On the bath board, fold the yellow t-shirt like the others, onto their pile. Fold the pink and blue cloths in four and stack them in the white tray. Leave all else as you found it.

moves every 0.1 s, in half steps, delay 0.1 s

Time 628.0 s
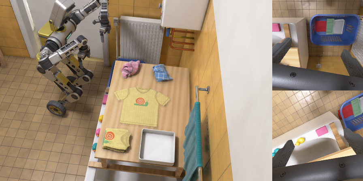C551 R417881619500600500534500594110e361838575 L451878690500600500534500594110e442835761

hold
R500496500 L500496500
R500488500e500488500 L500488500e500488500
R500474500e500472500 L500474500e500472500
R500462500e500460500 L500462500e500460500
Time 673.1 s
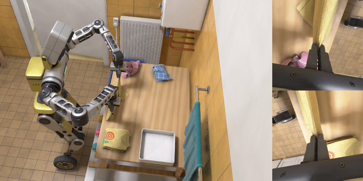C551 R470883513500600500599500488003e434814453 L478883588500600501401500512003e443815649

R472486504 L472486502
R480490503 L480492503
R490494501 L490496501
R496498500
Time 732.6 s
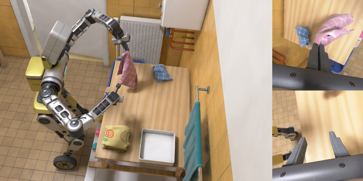C551 R480875529506582557599500489050e429828444 L497824596541591495410541510001e433798653

hold
hold
hold
hold
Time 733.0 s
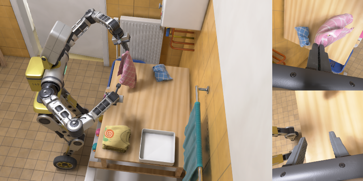C551 R480874529506582557599500489050e429828444 L497824596541591495410541510001e433798653

hold
hold
hold
hold
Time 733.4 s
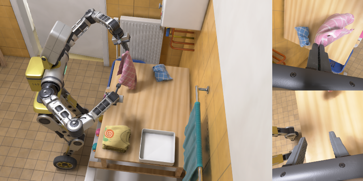C551 R480875529506582557599500489050e429828444 L497824596541591495410541510001e433798653

hold
hold
hold
hold
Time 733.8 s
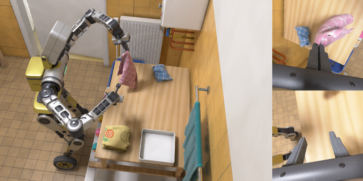C551 R480875529506582557599500489050e429828444 L497824596541591495410541510001e433798653

hold
hold
hold
hold
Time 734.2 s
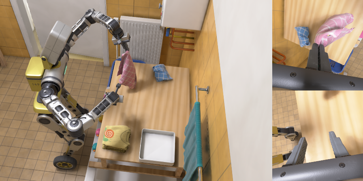C551 R480875529506582557599500489050e429828444 L497824596541591495410541510001e433798653

hold
hold
hold
hold
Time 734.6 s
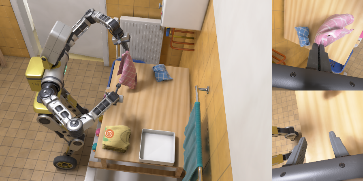C551 R480875529506582557599500489050e429828444 L497824596541591495410541510001e433798653

hold
hold
hold
hold
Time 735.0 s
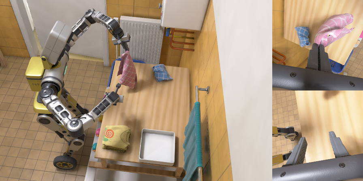C551 R480875529506582557599500489050e429828444 L497824596541591495410541510001e433798653

hold
R500500506502502498492 L500500500500496498500
R501500512506502498500 L502500500500492498500
R503500520510502499500 L500498500502488500500
R504498526512502499494 L500498500500484500500
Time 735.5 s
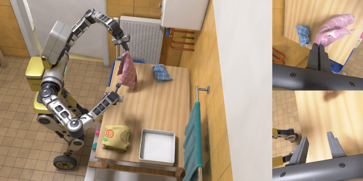C551 R480874532508579560599499488042e429829444 L497824596542591498409542506001e433798652

R504500528514504499500 L500500498500482500500
R504500528514504497500 L500502500500482500500e499486490
R502500528514502497500 L500500500500482500500
R502500528514502497500 L500498500500482500500
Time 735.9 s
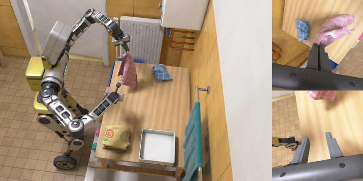C551 R481874538511573568599499485036e430832445 L497824595542591503409542493001e433795650

R502500528514504499500 L500500500500482500500
R504500528512504499500 L500500500500482500500
R504500528512502497500 L500500500500482500500
R504500526514502497500 L500500500500484500500
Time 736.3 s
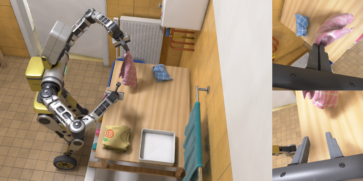C551 R482874544513566574599499483036e431834446 L497824596541591509411542481001e434794647

R504500526514504497500 L500500500500484500500
R504500528514504499500 L500500500500482500500
R504498528514504499500 L500500500500482500500
R504500526514504497500 L500500500500482500500
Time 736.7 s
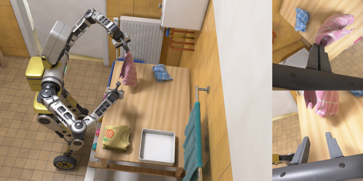C551 R483874550517556581598499480036e432838447 L497824595539591514415541469001e435793645

R504500528514502497500 L500500500500482500500
R502500528512502497500 L500500500500482500500
R504500528512504497500 L500500500500482500500
R502500528514504499500 L500498500500484498500
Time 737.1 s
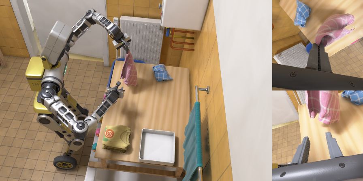C551 R484874556519549585598499478036e434841449 L497824595537591519419541459001e436792642

R504500526514504499500 L500498500500484498500
R504500526514502497500 L500500500500482500500
R504500528514502497500 L500502500500482502500
R504500526512504499500 L500500500500482500500
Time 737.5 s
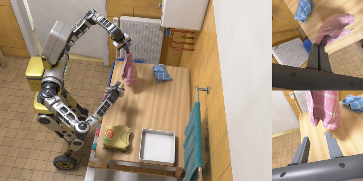C551 R485874562522540589597500476036e435846452 L497824595534591523425542449001e437791639

R503500522510504499500 L500500500500486500500
R501500516508502498500 L500500500500490500500
R502500508 L500500500
hold
